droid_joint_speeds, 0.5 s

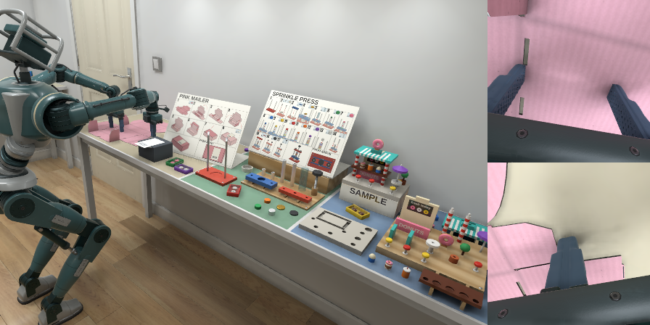R joints 99 15 -110 64 -74 79 -134, 568 -91 17, 0 0 -100, 0 -100 0, 0. L joints 106 31 -115 93 -77 73 -124, 491 143 15, 1 0 -100, -1 -100 0, 96. Torso joints 257. Base. Camera -488 -1514 600, 74 55 -39, 62 -78 7

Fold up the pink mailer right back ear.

[0.05, -0.08, 0.00, -0.07, 0.06, 0.04, 0.00, 1.00, 0.00, 0.00, 0.00, 0.00, 0.00, 0.00, 0.00, 0.12, 0.000, 0.000, 0.000, 0.000]
